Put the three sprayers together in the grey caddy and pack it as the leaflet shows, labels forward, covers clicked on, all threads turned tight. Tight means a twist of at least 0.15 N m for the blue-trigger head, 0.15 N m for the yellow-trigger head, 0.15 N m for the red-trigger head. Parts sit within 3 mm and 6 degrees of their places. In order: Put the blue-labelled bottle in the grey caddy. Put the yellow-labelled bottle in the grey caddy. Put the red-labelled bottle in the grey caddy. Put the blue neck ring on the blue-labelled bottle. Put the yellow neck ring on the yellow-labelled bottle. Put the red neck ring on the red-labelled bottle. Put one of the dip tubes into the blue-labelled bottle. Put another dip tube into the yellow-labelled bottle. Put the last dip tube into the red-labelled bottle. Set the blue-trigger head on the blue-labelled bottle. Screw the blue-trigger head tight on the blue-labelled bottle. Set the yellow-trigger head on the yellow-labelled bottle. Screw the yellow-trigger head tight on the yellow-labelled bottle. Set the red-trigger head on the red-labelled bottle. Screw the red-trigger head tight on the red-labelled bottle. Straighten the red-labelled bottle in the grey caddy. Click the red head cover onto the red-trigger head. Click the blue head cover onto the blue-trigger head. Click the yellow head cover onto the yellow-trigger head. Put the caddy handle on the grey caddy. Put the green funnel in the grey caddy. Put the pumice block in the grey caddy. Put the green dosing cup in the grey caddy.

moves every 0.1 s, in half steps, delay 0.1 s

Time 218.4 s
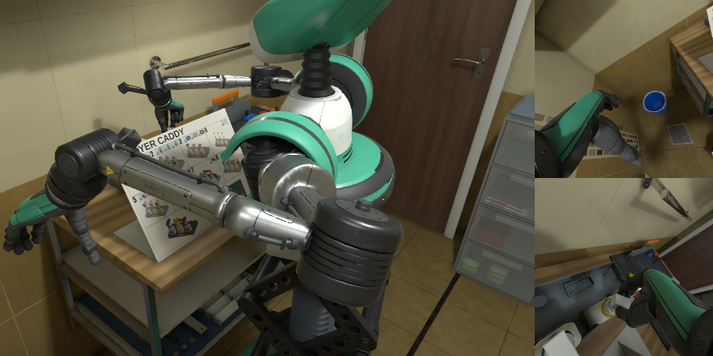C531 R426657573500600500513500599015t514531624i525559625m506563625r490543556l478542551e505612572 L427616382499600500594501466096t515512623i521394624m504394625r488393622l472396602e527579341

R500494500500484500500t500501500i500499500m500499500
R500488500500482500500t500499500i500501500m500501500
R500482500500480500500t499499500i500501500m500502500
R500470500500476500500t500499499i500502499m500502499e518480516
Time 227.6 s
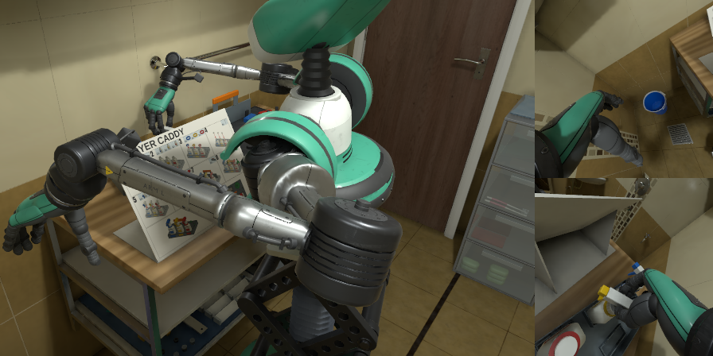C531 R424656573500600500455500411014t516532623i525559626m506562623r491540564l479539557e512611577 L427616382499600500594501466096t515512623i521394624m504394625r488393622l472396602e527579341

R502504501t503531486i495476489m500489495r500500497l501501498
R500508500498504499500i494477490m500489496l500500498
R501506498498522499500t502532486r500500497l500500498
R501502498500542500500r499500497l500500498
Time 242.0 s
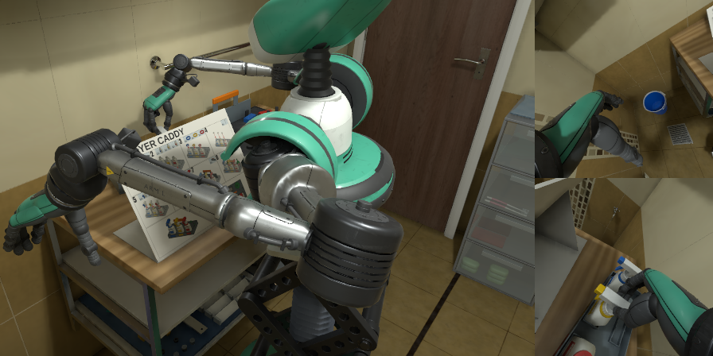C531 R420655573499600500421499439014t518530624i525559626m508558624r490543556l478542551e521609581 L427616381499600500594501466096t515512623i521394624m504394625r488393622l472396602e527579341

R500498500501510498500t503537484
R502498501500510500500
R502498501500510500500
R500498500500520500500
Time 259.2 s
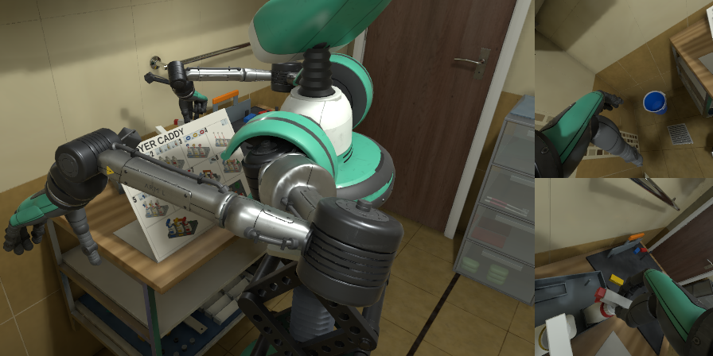C531 R443654588500600500525500597015t515532624i524561625m507563625r490542556l478542551e520610581 L427616382499600500594501466096t515512623i521394624m504394625r488393622l472396602e527579341

R500488500500482500500t500499500i500501500m500501500
R501482498500480500500t500499500m500501500
R500470500500474500500t500498500i500502500m500502500
R500464500500468500500t500498500i500502500m500502500
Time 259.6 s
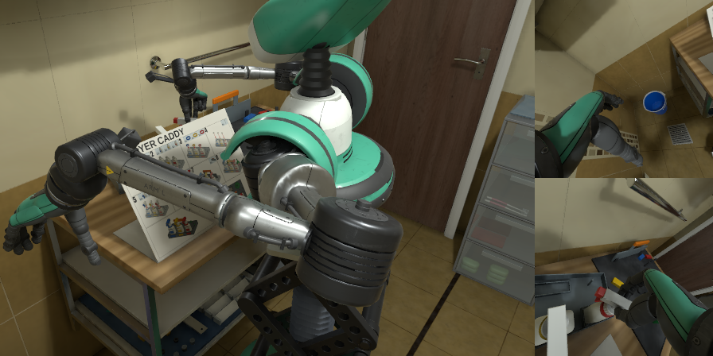C531 R443652588500600500511500599019t515530624i524562625m507564625r490542556l478542551e523609582 L427616382499600500594501466096t515512623i521394624m504394625r488393622l472396602e527579341

R500474500498454499500t500495500i500506500m500506500r500499501l500499501e542480515
R500490500498438499500t500494500i500507500r500499504l500500503e554480517
R502498501498416499500l500499503
R502502501497396501500r500499507l501497504
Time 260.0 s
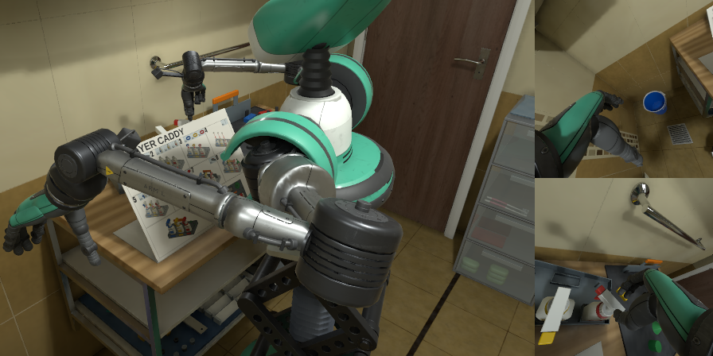C531 R442647588501600500473500596030t515525624i524569625m507570625r490541559l478541553e531605585 L427616382499600500594501465096t515512623i521394624m504394625r488393622l472396602e527579341

R502500501497386501500l501498505
R503500499497386501500r500499505
R501500498496392503500l500501503
R499500502496400503500l500500502
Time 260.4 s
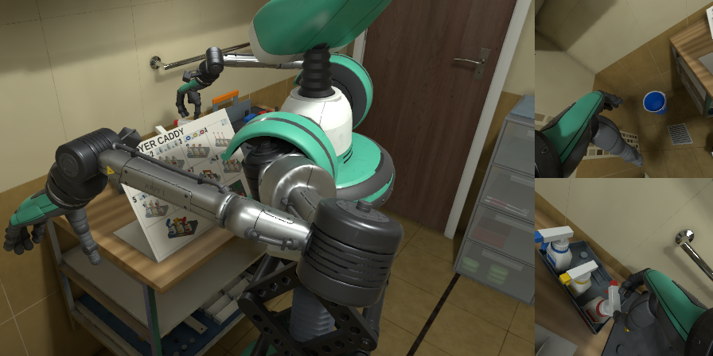C531 R443648587502600500412501547032t515523624i524570625m507570625r490540565l479539558e548603587 L427616382499600500594501466096t515512623i521394624m504394625r488393622l472396602e527579341

R499498502496404503500
R499498502496404503500
R500498500496400503500e466506500
R500500500496394500500
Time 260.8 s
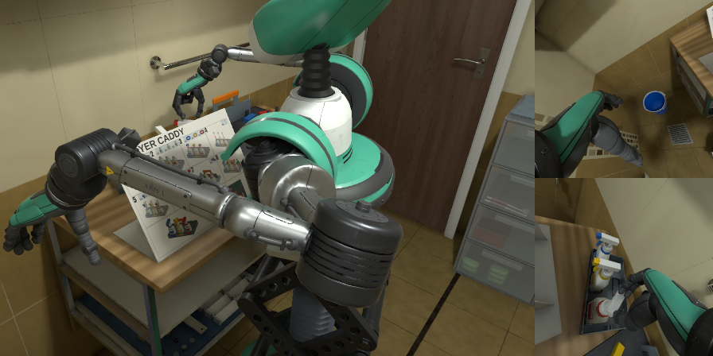C531 R443647588500600501402500480032t515523624i524570625m507570625r490540566l479539560e550603587 L427616382499600500594501466096t515512623i521394624m504394625r488393622l472396602e527579341

R498498499497388501500
R498502499497384501500
R498500499497390501500
R499498497496408498500e397498473
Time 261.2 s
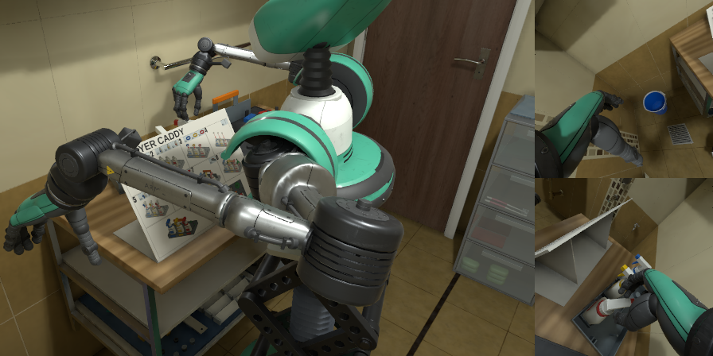C531 R443647588499600500447500415033t515523624i524570625m507570625r490540566l479539560e535606585 L427616382499600500594501466096t515512623i521394624m504394625r488393622l472396602e527578341

R501498498499432497500
R501498498501462498500
hold
R502500501
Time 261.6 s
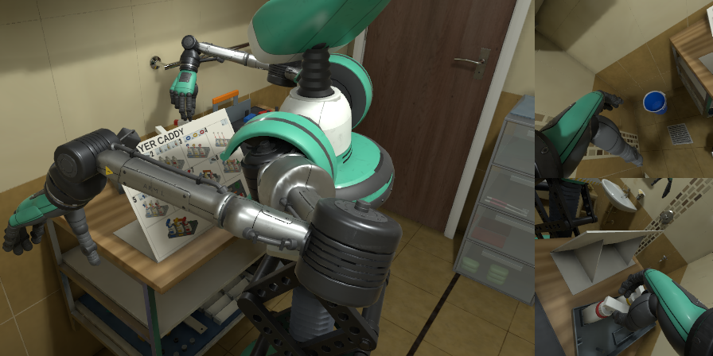C531 R442647588499600500485500401033t515523624i524570625m507570625r490540566l479539560e519606581 L427616381499600500594501465096t515512623i521394624m504394625r488393622l472396602e527579341

hold
R500504500500496500500t500503500i500496500m500496500
R501520498500484500500t500504500i500495500m500495500
R504532497498476499500t500504500i500495500m500495500
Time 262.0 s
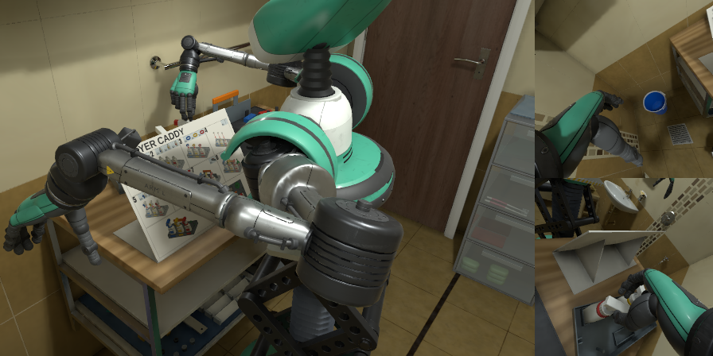C531 R443648588499600500488500401029t515524624i524569625m507568625r490540566l479539560e518606580 L427616382499600500594501466096t515512623i521394624m504394625r488393622l472396602e527579341

R503530499499484497500t500504500i500495500m500495500
R502522501501502498500t500504500i500495500m500495500
R502512501502528501500i500495500m500495500
R502506501502556501500t500504500i500494500m500494500
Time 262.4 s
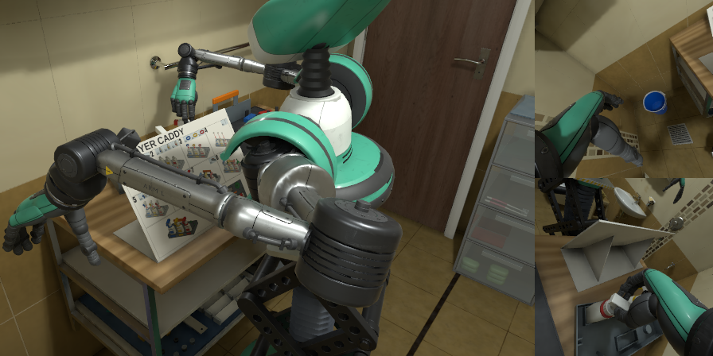C531 R443654587500600500493500400019t515529624i524562626m507562626r490540566l479539560e515607579 L427616382499600500594501466096t515512623i521394624m504394625r488393622l472396602e527579341

R502504501502586501500t500506498i500497499m500496498l500500499e598500533
R502504501502608501500t502517495i499494498m499492496r500500498l500500498
R502504501500616500500t504527489i498490495m499488493r500500497l501500497
R502504501500614500500t504527489i498489495m499487493
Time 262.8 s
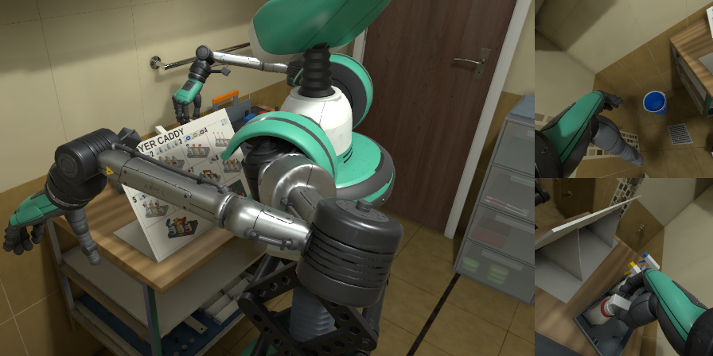C531 R443654588500600501435501424016t515530624i524560625m507561625r490540565l478539558e533608585 L427616381499600500594501465096t515512623i521394624m504394625r488393622l472396602e527579341

R500504500502606501500t504527490i498487496m499486494r500500497l501501497
R501502498501598503500i498487496r500500497
R501502498501594503500l500500498
R502504501502594501500r500500497l500500498
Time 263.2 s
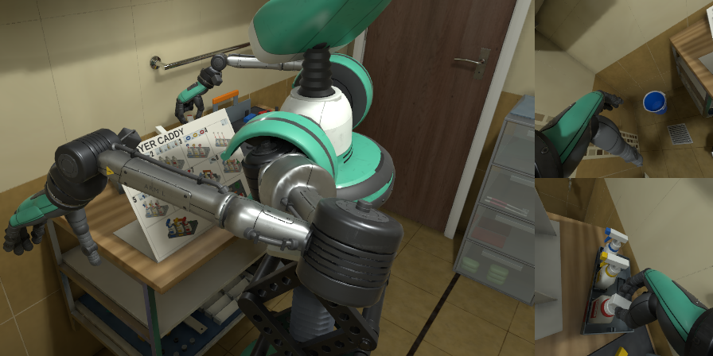C531 R443654588500600500401500488015t515531624i524560625m507561625r491540561l479540555e550604587 L427616381499600500594501466096t515512623i521394624m504394625r488393622l472396602e527579341

R500504500503596499500
R499504502503602499500r500501497l500501498e477502501
R499504502502608501500
R499504502503614499500
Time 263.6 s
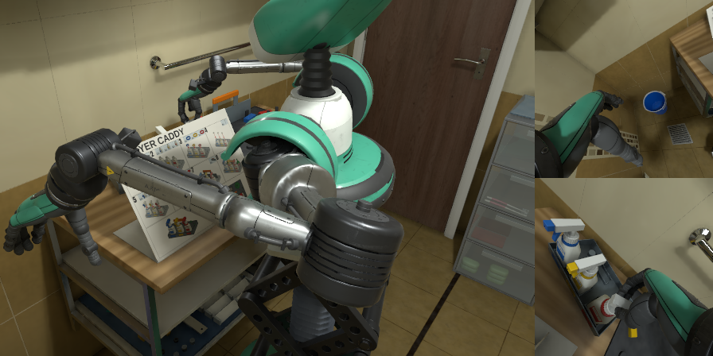C531 R443654588500600499417500555015t515531624i524560625m507561625r491540558l479540553e550603587 L427616381499600500594501466096t515512623i521394624m504394625r488393622l472396602e527579341

R500502500503616499500r499501499l500501499
R500502500503618499500
R500502500504612497500e399522477
R500502500504594497500i497487495r500501499l500501499
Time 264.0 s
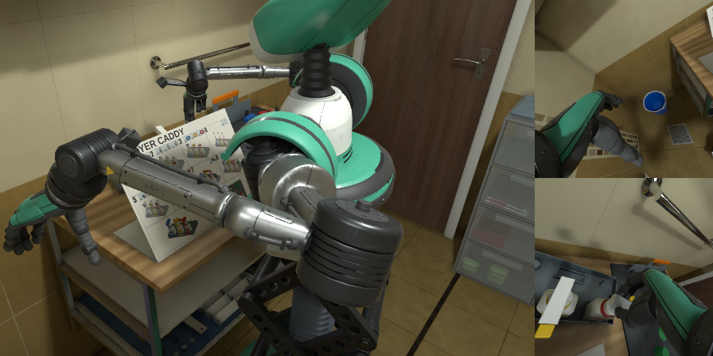C531 R443654588499600499484501599014t515531624i524560625m507561625r490541557l478541552e534608585 L427616382499600500594501466096t515512623i521394624m504394625r488393622l472396602e527579341

R501500498502570496500
R501500498501538498500
hold
R502500501501502498500
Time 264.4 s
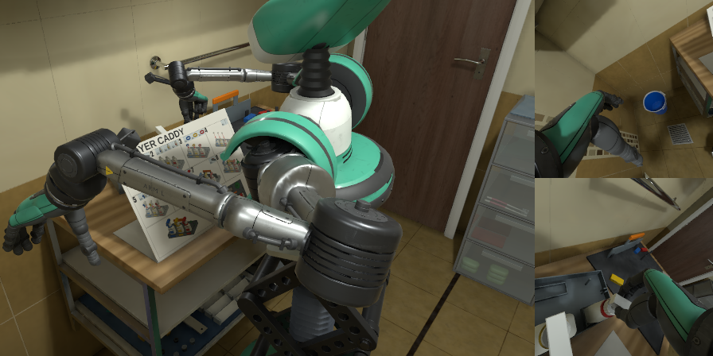C531 R443655587499600500525500597014t515531624i523560625m507561625r490542556l478542551e521611581 L427616382499600500594501465096t515512623i521394624m504394625r488393622l472396602e527579341

hold
hold
R500498500500492500500t503519494i499491497m499490496r500501500
R500496500500484500500t501506499i500497499m500497499r500501500
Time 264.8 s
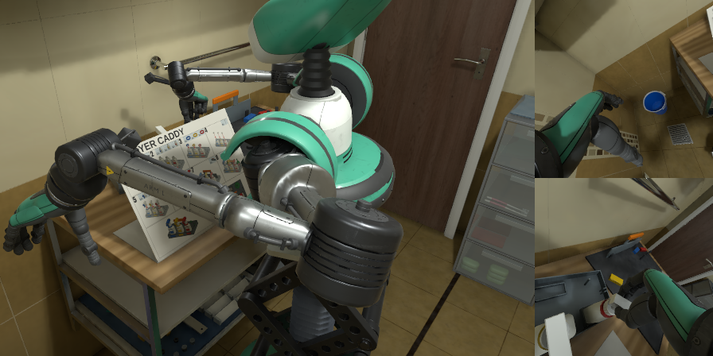C531 R443655587500600500525500597015t515531624i523560625m507561625r490542556l478542551e520611581 L427616381499600500594501466096t515512623i521394624m504394625r488393622l472396602e527579341

R502490501500482500500t500499500i500501500m500501500r500499500
R500482500500480500500t500499500i500501500m500502500r500499500
R500470500500474500500t500499500i499502500m500502500
R500462500500468500500t500498500i500502500m500502500e528476512
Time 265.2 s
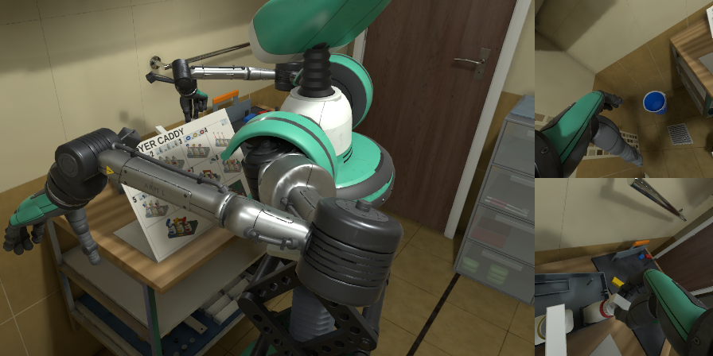C531 R443652588500600500511500599019t516528624i524562626m506562626r490542556l478542551e523610582 L427616382499600500594501466096t515512623i521394624m504394625r488393622l472396602e527579341

R500472500499454502500t499494500i500507500m500507500r500500502l500499501
R500490500497438501500i500508500m500507500r500500504l500498504
R500500500498416499500t500497500r500499503l501498506
R500500500498396499500r500499506l500499504
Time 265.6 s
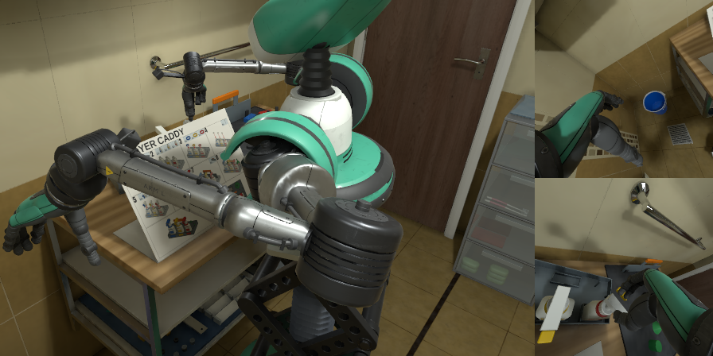C531 R443648588500600500473500596031t515523624i523569626m506569626r490542559l478541553e531606585 L427616381499600500594501465096t515512623i521394624m504394625r488393622l472396602e527579341

R503502499497386501500l500500503
R503500499496386503500r500500504l500500502
R500500500496392503500
R499498502496400503500r500500502
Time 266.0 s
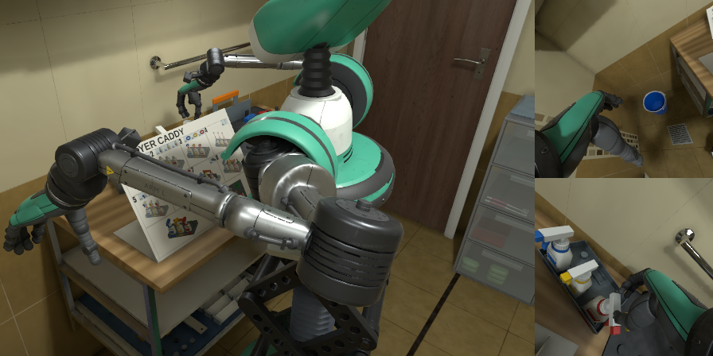C531 R443648587501600500412501547032t515523624i523571626m506570626r490541564l478540558e548603587 L427616382499600500594501465096t515512623i521394624m504394625r488393622l472396602e527579341

R499500502497402501500l501500501
R499498502497404501500
R498498499496402503500e468504501
R500500500496394500500l500499501
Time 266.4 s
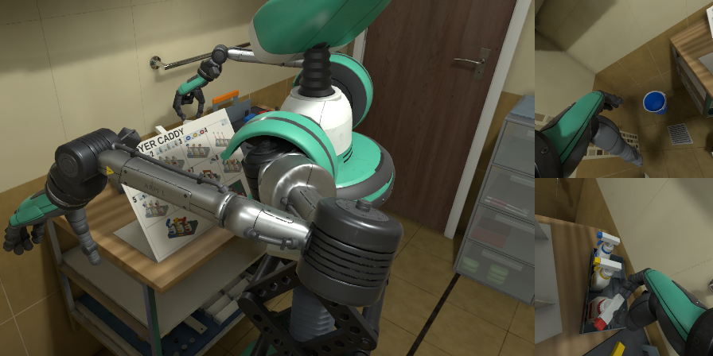C531 R443648588501600501402501479032t515523624i523571626m506570626r490541566l479540559e550603587 L427616382499600500594501466096t515512623i521394624m504394625r488393622l472396602e527579341

R500498500497388501500
R498498499496384500500
R498500499496390500500
R499500497496406498500
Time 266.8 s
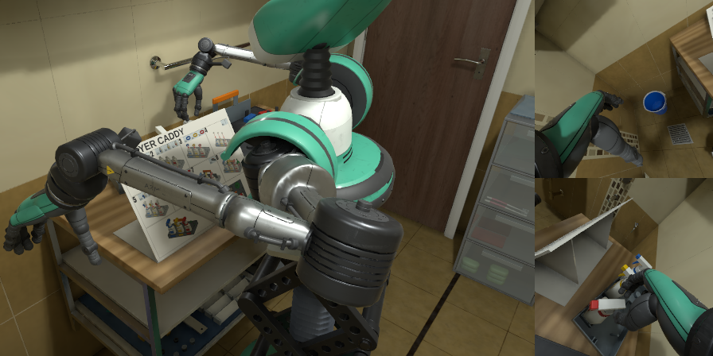C531 R443648588499600500447500415032t515523624i523571626m506570626r490540566l479539560e535606585 L427616382499600500594501466096t515512623i521394624m504394625r488393622l472396602e527579341

R501498498498432499500
R501498498501464498500
R501500498501488498500
hold
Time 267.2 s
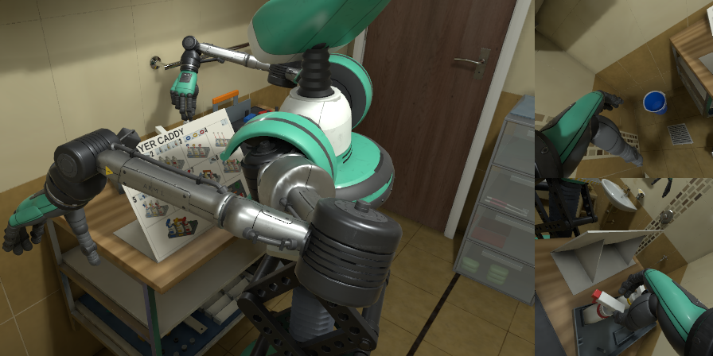C531 R443648588499600500485500401032t515523624i523571626m506570626r490540566l479539560e519606581 L427616381499600500594501466096t515512623i521394624m504394625r488393622l472396602e527579341

hold
R500516500501496498500t500504500i500495500m500495500
R498532499500492500500t500505500i500494500m500494500
R498534499i500494500m500494500
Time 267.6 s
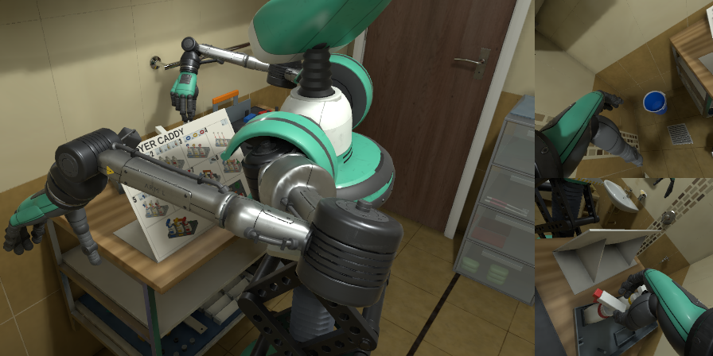C531 R443650588500600500487500401028t515525624i523568626m506568626r490540566l479539560e518607580 L427616382499600500594501466096t515512623i521394624m504394625r488393622l472396602e527579341

R500524500500502500500t500504500i500494499m500494499
R500512500501522498500t500504500i500494499m500494499e525498509
R500504500500548500500t500504500i500495500m500494500
R502502501502578501500t500499500i500498500m499500500
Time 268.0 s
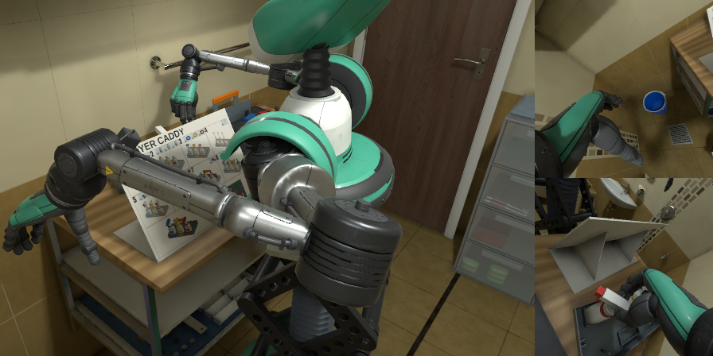C531 R442654587500600500478500402018t515529625i523561625m507561626r490540566l479539560e519608581 L427616382499600500594501466096t515512623i521394624m504394625r488393622l472396602e527579341

R504506502502600501500t501511497i500498499m499495498r500500499l500500499
R504504502502612501500t503522493i499493497m499491495r500500497l501500497
R502504501500614500500t504529489i498489496m499486493
R501502498500606500500r500500497l501501497
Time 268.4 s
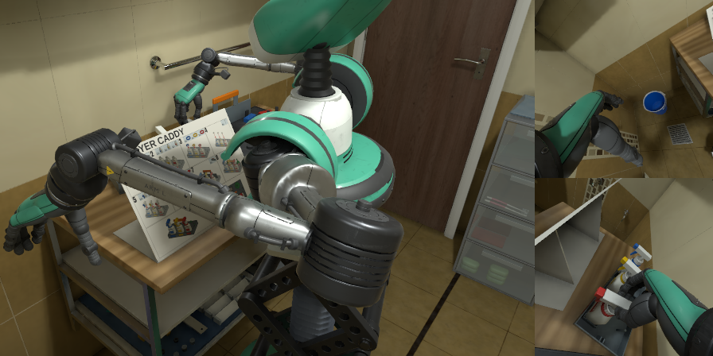C531 R443655588501600501419501441015t515531624i524560625m506561625r490540564l479539558e539607586 L427616382499600500594501465096t515512623i521394624m504394625r488393622l472396602e527579341

R501502498502596501500i498488495m500485493r500500497l501500497
R501502498502592501500i498487495l500500498
R500502500502592501500r500500497l500500498
R500502500502594501500
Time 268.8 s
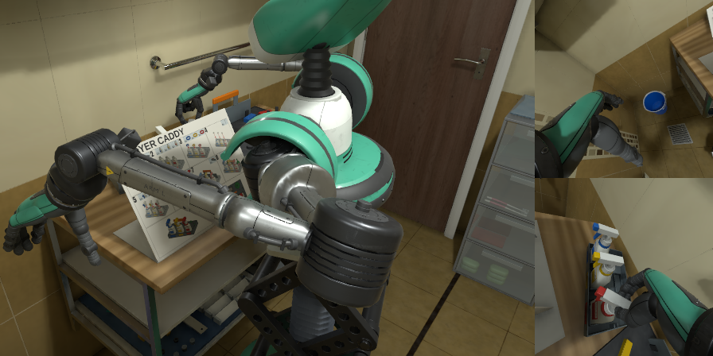C531 R443655587501600499400501506014t515531624i523560625m507561625r491540561l479539555e551604586 L427616381499600500594501466096t515512623i521394624m504394625r488393622l472396602e527579341

R500502500503600499500r499500497l500501498e477502501
R500502500503608499500
R499502502504614500500
R497502501504616500500r500501499l500501499
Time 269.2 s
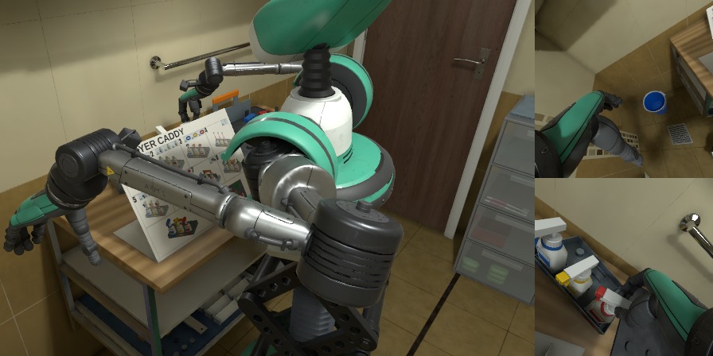C531 R443655587500600499430501571014t515531624i523560625m507561625r490540558l479540553e547604587 L427616381499600500594501465096t515512623i521394624m504394625r488393622l472396602e527579341

R499500502504616497500e398522483
R500500500504610497500
R499500497504592497500r500501499l500501499
R499500497502568496500
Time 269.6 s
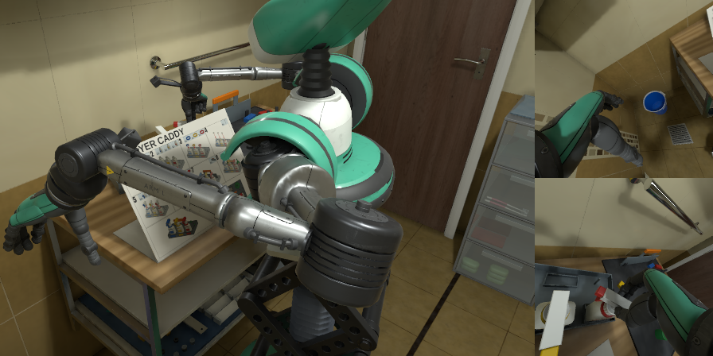C531 R442655588499600500502500600014t515531624i523560625m507561625r490541557l478541552e528609584 L427616382499600500594501466096t515512623i521394624m504394625r488393622l472396602e527579341

R501500498501538498500
Rr500501499
hold
R502500501
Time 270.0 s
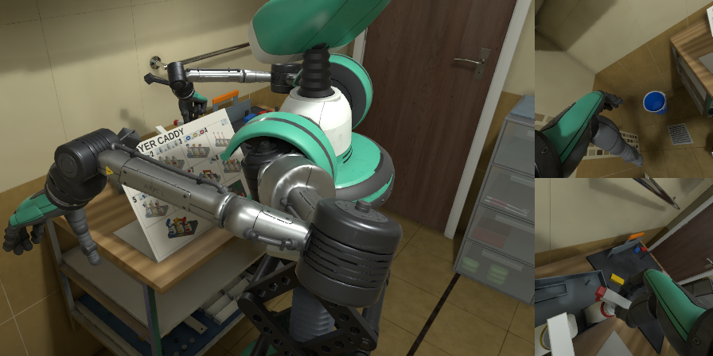C531 R442655587499600500526500597014t515531624i523560625m507561625r490542556l478542551e520611580 L427616382499600500594501466096t515512623i521394624m504394625r488393622l472396602e527579341

hold
hold
R500498500500492500500t501514496i499494498m499492497
R500494500500484500500t500499500i500499500m500499500
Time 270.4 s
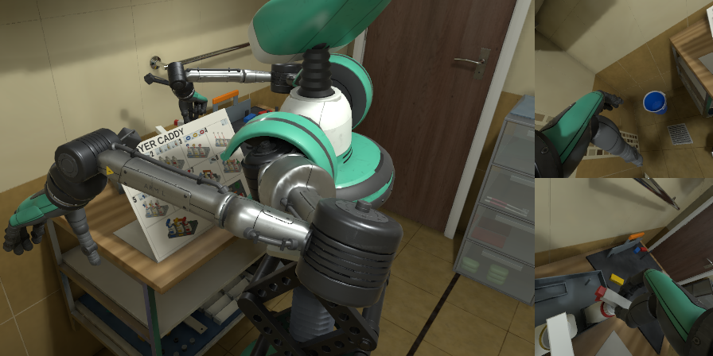C531 R443655587500600500525500597014t515531624i523560625m507561625r490542556l478542551e520611580 L427616381499600500594501466096t515512623i521394624m504394625r488393622l472396602e527579341

R502488501500482500500i500501500m500501500
R500482500500480500500t500499500i500501500m500502500
R500470500500474500500t500499500i500502500m500502500
R500464500500468500500t500498500i500503500m500503500
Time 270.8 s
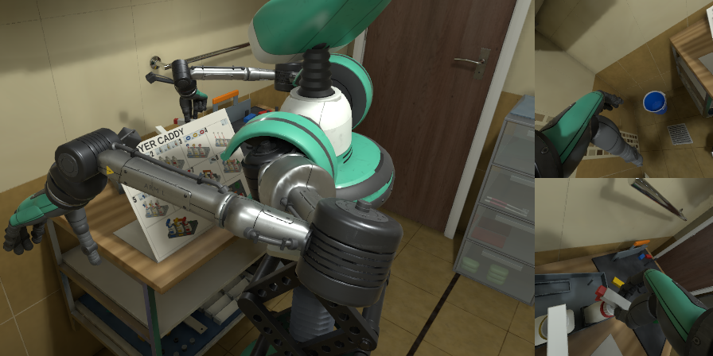C531 R443653588500600500511500599019t515529624i523562625m507563626r490542556l478542551e523610582 L427616382499600500594501466096t515512623i521394624m504394625r488393622l472396602e527579341

R500472500498454499500t500494500i500508500m500507500r500500503l501498502e540480514
R500490500498438499500i500507500r500499504l500499503e552478516
R500500500497416501500t500497500r500498507l501498506
R500502500497396501500m499502500l500500504
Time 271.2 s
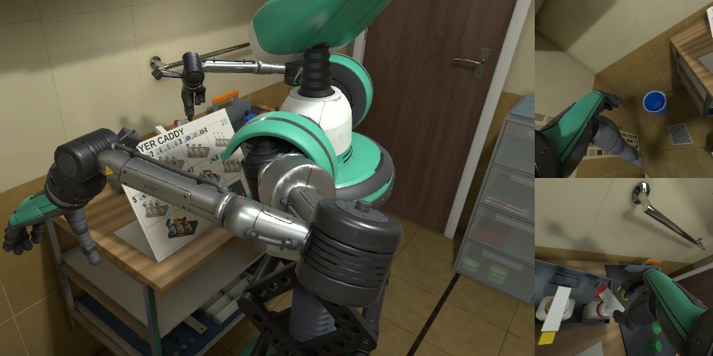C531 R442648587501600500473500596031t515523624i523570625m507569626r490542559l478541553e531606585 L427616381499600500594501466096t515512623i521394624m504394625r488393622l472396602e527579341

R502500501497386501500r500500504l500500502
R503500499497386501500r500500502l500500502
R501498498496392503500r500500502
R500500500496400503500
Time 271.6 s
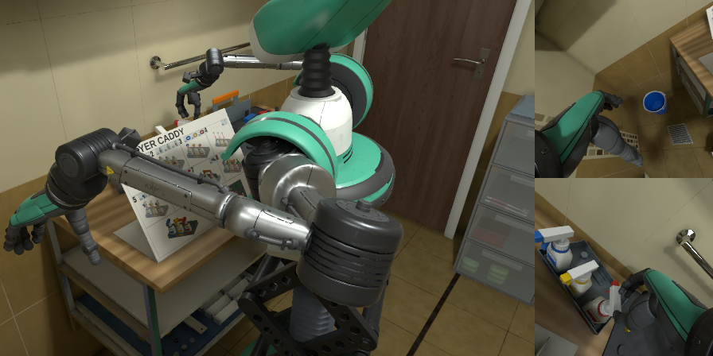C531 R443648587501600500412501548032t515523624i523570625m506571626r490541564l478540557e548603587 L427616382499600500594501465096t515512623i521394624m504394625r488393622l472396602e527579341

R499500502496402503500i501500500r500500502l500500501
R499500502497404501500
R499498502497402501500
R500498500497398501500l501499501e442514499
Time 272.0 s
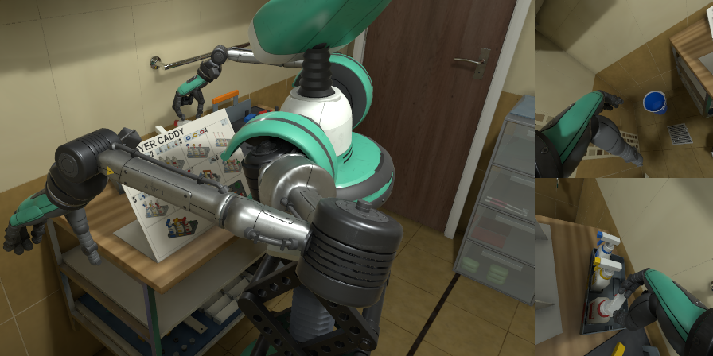C531 R443648588501600501402501480032t515523624i524570625m506571626r490541566l478540559e550603587 L427616382499600500594501465096t515512623i521394624m504394625r488393622l472396602e527579341

R500500500496392500500
R498500499496386500500
R498500499496388500500e386508476
R499498497497406501500
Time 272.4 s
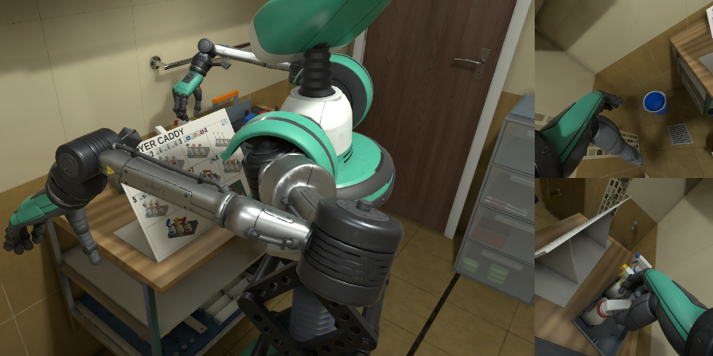C531 R443648588500600500445500416032t515523624i524570625m506571626r490540566l479539559e535607585 L427616382499600500594501466096t515512623i521394624m504394625r488393622l472396602e527579341

R501498498500430500500
R501500498501460498500
hold
hold
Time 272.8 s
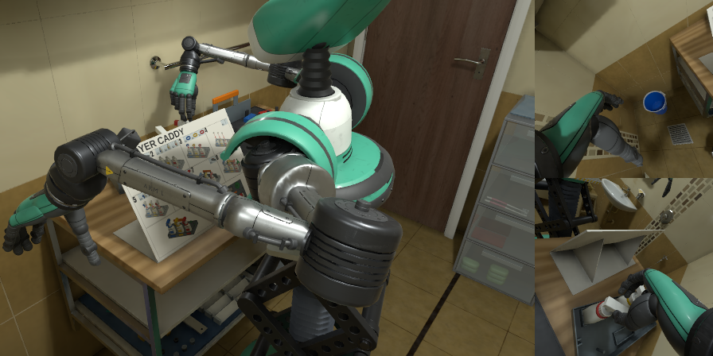C531 R442648587499600500485500401032t515523624i524570625m506571626r490540566l479539560e519606581 L427616381499600500594501466096t515512623i521394624m504394625r488393622l472396602e527579341

R502500501
hold
R500504500t500503500i500497500m500496500
R502518501t500505500i500496500m500494500
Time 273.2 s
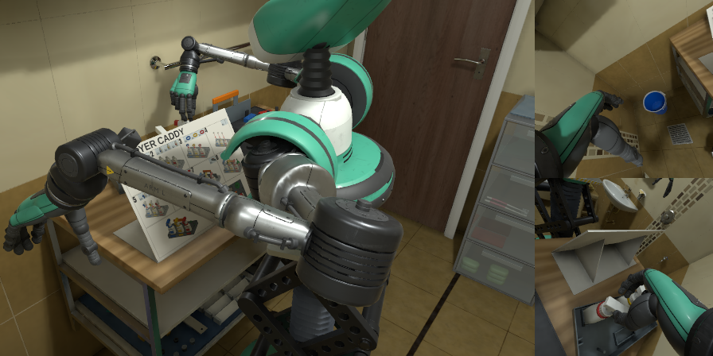C531 R443648588500600500485500401032t515523624i524570625m506571626r490540566l479539560e518606580 L427616382499600500594501466096t515512623i521394624m504394625r488393622l472396602e527579341

R503532504i500496500
R503532504500498500500t500504500i500496500m500494500
R502522501500506500500t500504500i500496500m500494500
R500512500500540500500t500504500i500496500m500494499
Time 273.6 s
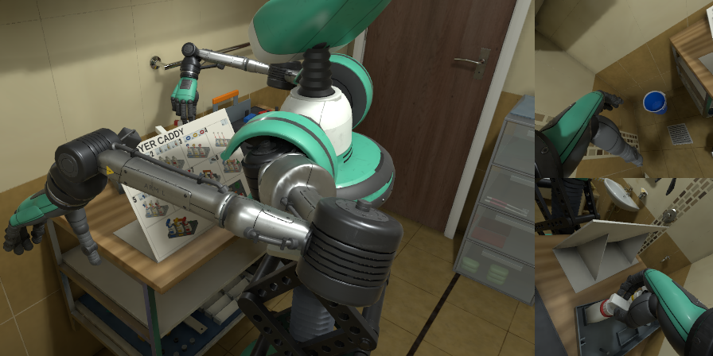C531 R443654588500600500485500401021t516529624i524565625m506563626r490540566l479539560e518608580 L427616382499600500594501466096t515512623i521394624m504394625r488393622l472396602e527579341

R500506500502576501500t500499500i500496500m500499499
R504504502503602499500t500499500i500496500e610490531
R504504502500612500500i500495500
R502502501499610502500i500495500
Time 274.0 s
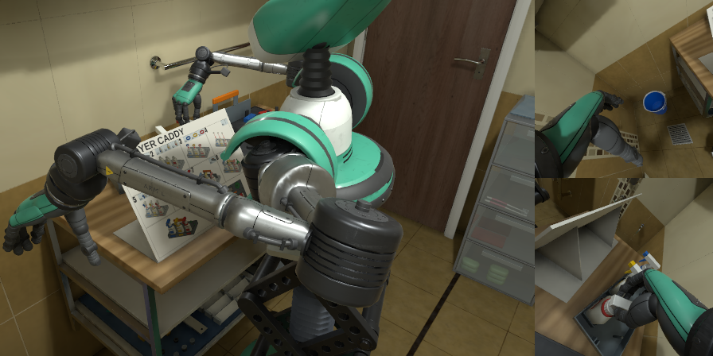C531 R443655588501600501434502425019t515528625i524560625m506563625r490540566l479539560e533608585 L427616381499600500594501465096t515512623i521394624m504394625r488393622l472396602e527579341

R501502498501604503500i499497500
R499502497502598501500t501512497i499497498m500496498r500500499l500500499
R499502497502596501500t503523493i498493497m500491496r500500497l500500498
R500502500502594501500t504531488i497488495m499486494l501500497
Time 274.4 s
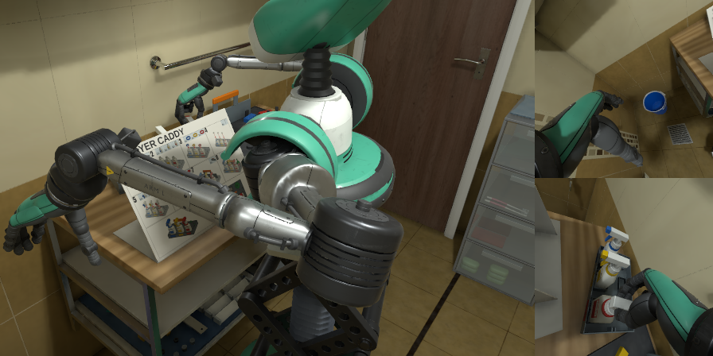C531 R443655588501600500401501488017t514528624i524558625m506562625r490540566l479539559e549604586 L427616381499600500594501466096t515512623i521394624m504394625r488393622l472396602e527579341

R500500500502594501500t504529489r500500497
R499500502502598501500i498486494r500500497l501501497
R499500502504604500500t503527490e457510500
R499500502504612500500r500500497l500500498
